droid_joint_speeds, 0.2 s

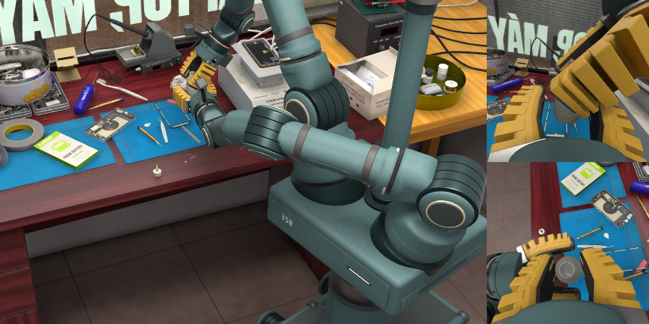R joints 90 11 -18 123 68 53 35, 73 -601 953, 60 -17 -78, -28 -96 0, 30. L joints -59 100 35 68 131 38 -10, 71 -599 919, -31 -95 0, -95 31 0, 52. Torso joints 94. Camera 1129 789 2053, -53 -59 -62, -76 65 3

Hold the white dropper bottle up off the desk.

[0.00, 0.00, 0.00, 0.00, 0.00, 0.00, 0.00, 0.72, 0.00, 0.00, 0.00, -0.01, -0.01, -0.01, 0.01, 0.78, 0.000]
